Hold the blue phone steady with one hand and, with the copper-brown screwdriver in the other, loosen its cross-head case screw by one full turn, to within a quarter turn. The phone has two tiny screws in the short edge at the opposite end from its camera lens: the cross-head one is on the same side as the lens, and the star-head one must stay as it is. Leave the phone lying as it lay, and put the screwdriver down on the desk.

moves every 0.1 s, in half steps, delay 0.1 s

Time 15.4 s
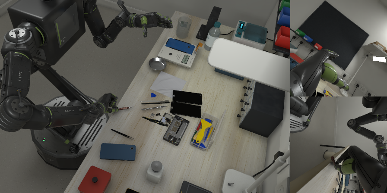C550 R491752440570568521472499596000t515541624i517552626m506544571r490540563l479539557e416674373 L531671492534495406415542467096t515512623i521394624m504394625r487393622l472396602e463747563

Rr500501498
hold
Ri500495498
R498500501t500504498
Ri501496498
R501500502i501496499
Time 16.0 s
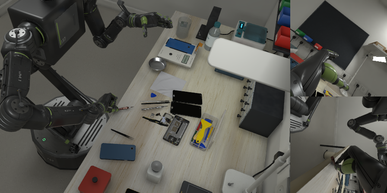C550 R491753440570568521472499596000t515541624i517552625m506544568r490541561l479540555e416674373 L531671492534495406415542467096t515512623i521394624m504394625r487393622l472396602e463747563

hold
hold
R496500500
R492500498
R489500497
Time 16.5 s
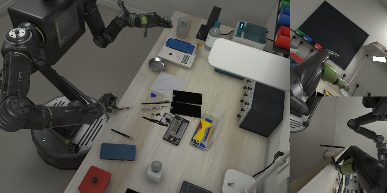C550 R490753440570568521472499596000t515541624i517552626m506544568r490541561l479540555e415674373 L531671492534495406415542467096t515512623i521394624m504394625r487393622l472396602e463747563

R487500498
R487500498
R489500497
R493500500t501503499
hold
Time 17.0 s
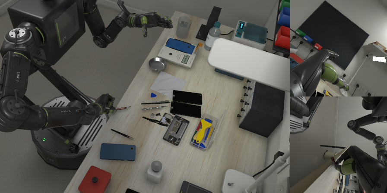C550 R487753439570568521472499596000t515541624i517552626m506544568r490541561l479540555e413674373 L531671492534495406415542467096t515512623i521394624m504394625r487393622l472396602e463747563

hold
R500498500
R500494500t500502499i500498499r500500501
R498486501t500497499i500503500m500500503r500500502l500500502
R499478503t500493500i499509500m500500505r500499505
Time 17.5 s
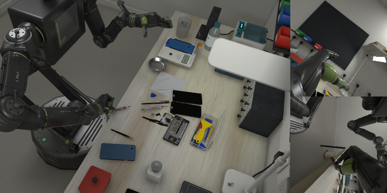C550 R487752439570568521472499596000t515540624i517552626m506544569r490541561l479540555e412673373 L531671492534495406415542467096t515512623i521394624m504394625r487393622l472396602e463747563

R501472502t500492500i499510500m500500505
R499472503i499507500r500500502l500500502
R498472501t500498500r500500501
R498482501
Rl500499501
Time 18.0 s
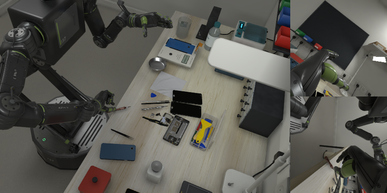C550 R487746439570568521472499596005t515532624i516562626m506544574r491540566l479540558e411669372 L531671492534495406415542467096t515512623i521394624m504394625r487393622l472396602e463747563

R499498503
R501498502
hold
Rt500501500
hold
R501498502
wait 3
Rt500486501i503492499m499497503
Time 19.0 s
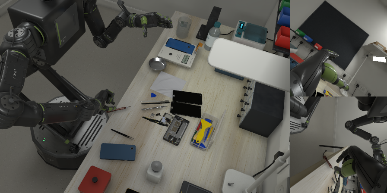C550 R487745439570568521472499596004t515533624i516562626m506544574r491540566l478539559e411669373 L531671492534495406415542467096t515512623i521394624m504394625r487393622l472396602e463747563

Rm499501507
Ri503493499m500501507
Rt500496500i502497500m500501507
Ri502498500m500499505
Rm500499505
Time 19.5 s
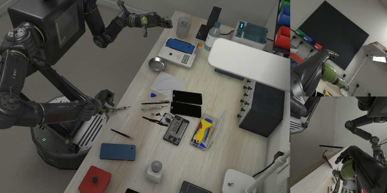C550 R487746439570568521472499596013t515520625i521552625m506543585r491540566l478539559e411669373 L531671492534495406415542467096t515512623i521394624m504394625r487393622l472396602e463747563

Rm500499505
Rm500499505
Rm500499505
Rm500500505
Rm500500505
Rm500500505
R498498501m500500505
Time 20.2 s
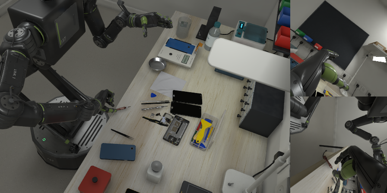C550 R487746439570568521472499596012t515520625i521552625m506541596r491540566l478539559e411669373 L531671492534495406415542467096t515512623i521394624m504394625r487393622l472396602e463747563

R486498497504500500500m500500505
R474496492511502498500m500500505
R469496491521506496500m499501505
R470498490528510497500m499501505
R475502490533510496500m500501505
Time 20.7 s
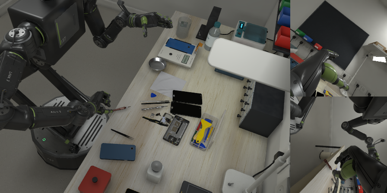C550 R481745437572563528476486596013t515520625i521552625m505542604r491540566l478539559e400675372 L531671492534495406415542467096t515512623i521394624m504394625r487393622l472396602e463747563

R480502491535510495500m500501505
R486504492535510495500m500502505
R490504495533510496500m500502505
R489504497533510496500m500502505
R488506496533510496500m500502504
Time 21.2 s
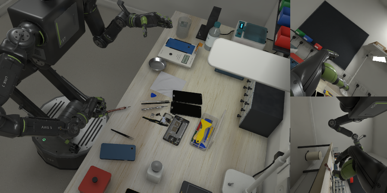C550 R477746436577550539483456588014t515520625i521552625m505545613r491540566l478539559e393683373 L531671492534495406415542467096t515512623i521394624m504394625r487393622l472396602e463747563

R491506496533510496500m500502504
R492506498535510495500m499503504
R492508498535510495500m499503504
R492508498533510496500m499503504
R494508499533510496500m500503504
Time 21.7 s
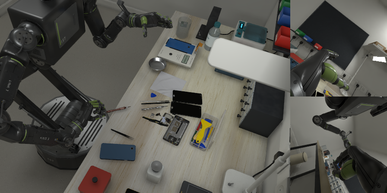C550 R475748435583533546488431571016t515520625i521552625m504549620r491540566l478539559e395691375 L531671492534495406415542467096t515512623i521394624m504394625r487393622l472396602e463747563

R494508499533510496500m500503504
R493508500534512498500
R494508501533512496500
R497510502533510496500
R497510502533510496500
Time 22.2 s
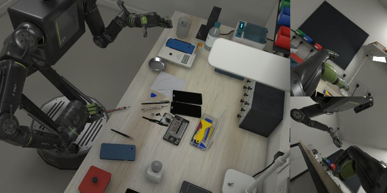C550 R473750435588516545492412547018t515520625i521552625m504552624r491540566l478539559e398702378 L531671492534495406415542467096t515512623i521394624m504394625r487393622l472396602e463747563

R497510502533510496500
R498510501533510496500e518542522
R499510503533510496500e519544523
R500512504533510496500e515546528
R503514505536510497500e513548532
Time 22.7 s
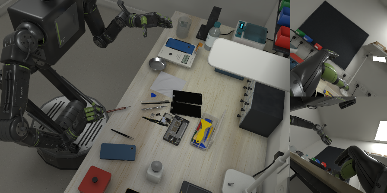C550 R473752435592499540492402518018t515520625i521552625m504552624r491540566l478539559e402714384 L531671492534495406415542467096t515512623i521394624m504394625r487393622l472396602e463747563

R506514506533510496500e514546534
R510514508524508497500
R514510508518506498500
R510506505
R504502502503502501500
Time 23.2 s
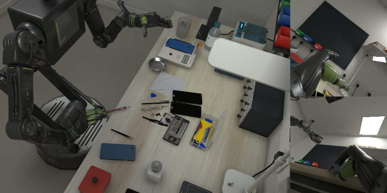C550 R476755436594490533490401497018t515520625i521552625m504552624r491540566l478539559e405723392 L531671492534495406415542467096t515512623i521394624m504394625r487393622l472396602e463747563

hold
hold
R501498506
R505498509
R507498512
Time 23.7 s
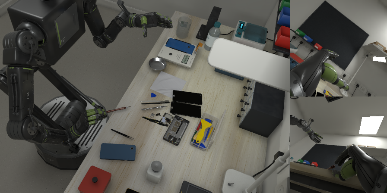C550 R476755437594490532490401497018t515520625i521552625m504552624r491540566l478539559e405724392 L531671492534495406415542467096t515512623i521394624m504394625r487393622l472396602e463747563

R510498513
R513498513
R515498512
R513500510
R514502508
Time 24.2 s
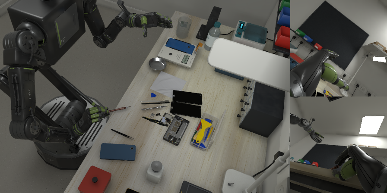C550 R479755440594490532490401497018t515520625i521552625m504552624r491540566l478539559e407725393 L531671492534495406415542467096t515512623i521394624m504394625r487393622l472396602e463747563

R510504505
R507506503
hold
hold
hold
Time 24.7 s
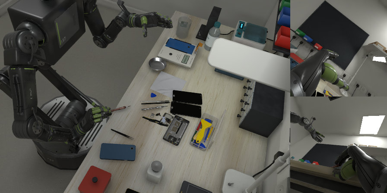C550 R481756441594490532490401497018t515520625i521552625m504552624r491540566l478539559e409726395 L531671492534495406415542467096t515512623i521394624m504394625r487393622l472396602e463747563

Rt499510501
Rt500519497
Rt501520496
Rt503521494
Rt503519494i500499499
Rt503520492m500497499
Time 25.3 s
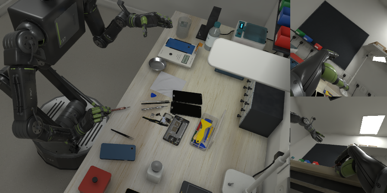C550 R481756441594490532490401497002t516538623i521555626m504554624r491540566l478539559e409726395 L531671492534495406415542467096t515512623i521394624m504394625r487393622l472396602e463747563

Rt502520491m501494498
Rt501519491i498490496m501491496
Rt500517493i498488496
Rt498515493m501491495
hold
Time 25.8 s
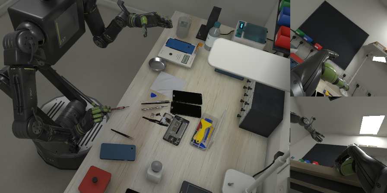C550 R481756441594490532490401497000t519546621i521560626m504553624r491540566l478539559e409726395 L531671492534495406415542467096t515512623i521394624m504394625r487393622l472396602e463747563

hold
R501490502
R501482502
R504472502
R507466503
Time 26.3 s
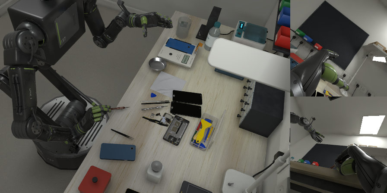C550 R481754441594490532490401497000t519546621i521560627m504553624r491540566l478539559e408724393 L531671492534495406415542467096t515512623i521394624m504394625r487393622l472396602e463747563

R512464504e504480483
R512466504e508482486
R510472505
R509480504
R506488501
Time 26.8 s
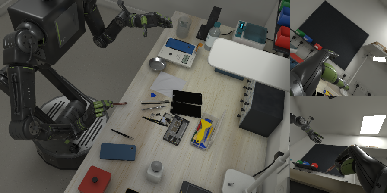C550 R484746442594490532490401497000t519546621i521560627m504553624r491540566l478539559e408720390 L531671492534495406415542467096t515512623i521394624m504394625r487393622l472396602e463747563

R501494502
hold
hold
Lt505497501i500497499m500499500
Lt534476501i501487494m500492499r500497499
Lt557446489i503478488m500478495r499488496l498496497
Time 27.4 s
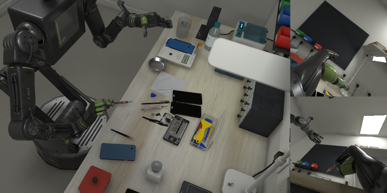C550 R484745442594490532490401497000t519546621i521560627m504553624r491540566l478539559e408720389 L531671492534495406415542467096t526506625i521390623m504391625r487392621l472396602e463747563

Lt552421469i505469477m500465486r497476488l494493495
Lt514413454m500469484r496473484l491487489
Lt484435462m501481487r497481487l491485486
Lm501490491r498490492l494489489
Lt487490496i499499499m500496496
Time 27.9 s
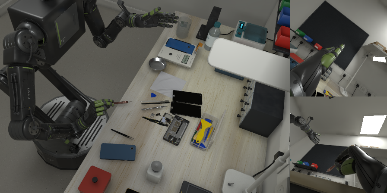C550 R484745442594490532490401497000t519546621i521560627m504553624r491540566l478539559e408720389 L531671492534495406415542467028t563400576i526362604m505351607r483361604l462383592e463747563

Lt496505506i494520515m499519512r500508505l498498498
Lt494520512i491553525m499567518r502545518l501520511
Lt485534511i493576519m501597487r505586499l509560509
Lt473543501i498565505m502579458r506584461l515575480
Lt471538493i500538496m502537457r505549447l513553457
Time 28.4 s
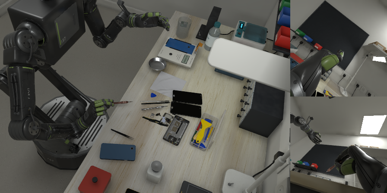C550 R484745442594490532490401497000t519546621i521560627m504553624r491540566l478539559e408720389 L531671492534495406415542467000t543430588i516437628m505448599r488447603l469443598e463747563

Lt481523494i501514497m501508479r502513464l509518465
Lt489512497i500505499m501502493l503502486
Lt497503499m500500495l501500495
L496504493503502498500t498502499m500500496r500500499l500500496
L489512474509504495500t499501498
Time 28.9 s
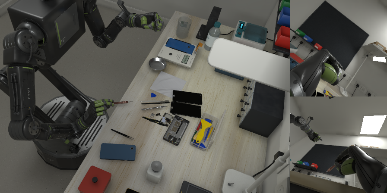C550 R484745442594490532490401497000t519546621i521560627m504553624r491540566l478539559e408720389 L531672491534496406415543468000t522455582i517452624m506456575r490460567l478461561e463747563

L480522452515506491500
L470532432522510486500
L465538420526512484500
L463540417527512483500
L463538417527512483500e520496487
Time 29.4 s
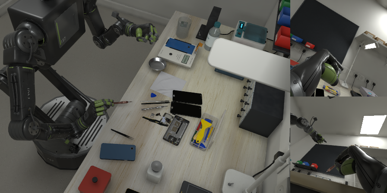C550 R484745442594490532490401497000t519546621i521560627m504553624r491540566l478539559e408720389 L523681473526512404420558485000t522456580i517452624m506457574r490460566l478461560e464747560

L463540417527512483500e527494486
L466542418527512483500
L463540417528512485500
L463540417527512486500
L463542417526512484500
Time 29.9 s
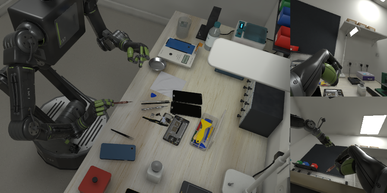C550 R484745442594490532490401497000t519546621i521560627m504553624r491540566l478539559e408720389 L513693449519533408429570510000t522456580i517452624m506457574r490460566l478461560e470745553

L464542419527512483500
L464542419527512483500e534482460
L464542419526512484500
L464544419526512484500
L464544419528512485500
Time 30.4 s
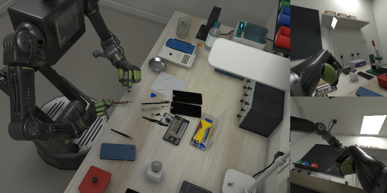C550 R485745442594490532490401497000t519546621i521560627m504553624r491540566l478539559e408720389 L503706426517553417443574536000t522456580i517452624m506457574r490460566l478461560e477741540

L464544419527512486500
L462546420526512484500e531466443
L462548420526512484500e550450444
L465548420526512484500e557436439
L464552421525512487500e551428434
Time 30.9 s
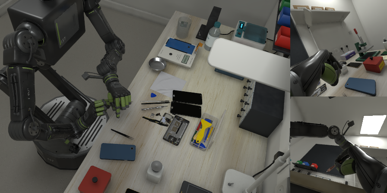C550 R485745442594490532490401497000t519546621i521560627m504553624r491540566l478539559e408720389 L493720404518570430459570559000t522456580i517452624m506457574r490460566l478461560e487730524

L466556425525512487500e539424429
L466562429523510488500e522424425
L473558444517508490500e503442437
L484550466512506493500e487474459
L491534485e485496479
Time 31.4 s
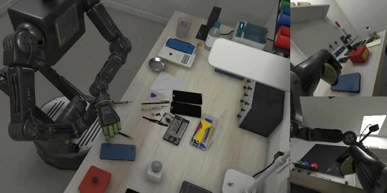C550 R485745442594490532490401497000t519546621i521560627m504553624r491540566l478539559e409720389 L486737387521579443472561574000t522456580i517452624m506457574r490460566l478461560e490715508

L493514497
L497500502500500500500
hold
hold
hold
hold
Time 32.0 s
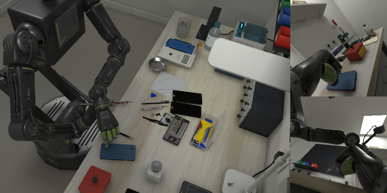C550 R485745442594490532490401497000t519546621i521560627m504553624r491540566l478539559e408720389 L485739386521580444472560575000t522456580i517452624m506457574r490460566l478461560e489715507

L499494503
hold
hold
hold
R497494502508502502500 L499498503
R492490502517504504500 L499500503
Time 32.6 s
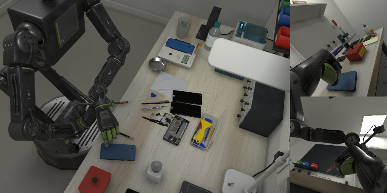C550 R484745442594490531491401495000t519546621i521560627m504553624r491540566l478539559e408721390 L485739386521580444472560575000t522456580i517452624m506457574r490460566l478461560e490715507

R487486501525506506500 L498502504
R483482496530508507500
R479482489535510507500 L499502503
R474486485535510507500 L499502503
R472488482535510507500 L498502501
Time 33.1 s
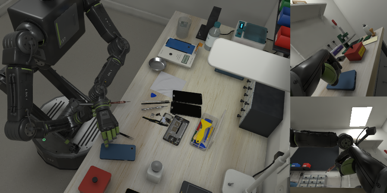C550 R480741439597489521496406468000t519546621i521560627m504553624r491540566l478539559e403722390 L485740387521580444472560575000t522456580i517452624m506457574r490460566l478461560e489716507

R470488478534510505500 L498502501
R468490475534510505500 L498502501
R468492470535508507500e461498501 L499502503
R467494469535508507500e452496502 L499502503
R466496467534510505500e452496502 L499502503
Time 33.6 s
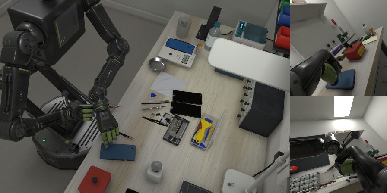C550 R472739431599491509498421439000t519546621i521560627m504553624r491540566l478539559e393722390 L485741386521580443472560575000t522456580i517452624m506457574r490460566l478461560e489716507

R465496465534510505500e453494503 L499502503
R465498465535510504500e453488500 L499502503
R465498463535508504500e455484499 L501502502
R468500463535508504500e457482498 L499504503
R468502463535508504500 L498504501
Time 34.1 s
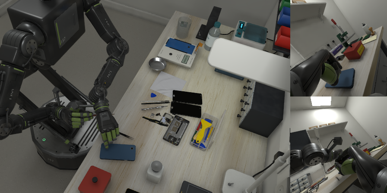C550 R462739420600494498495445416000t519546621i521560627m504553624r491540566l478539559e381718390 L485742387521580443472560575000t522456580i517452624m506457574r490460566l478461560e488717507

R466502464534510502500
R468502463534510502500 L499502503
R471502464535508504500 L499502503
R472504466535508504500 L501502502
R473506467535508504500 L501502502
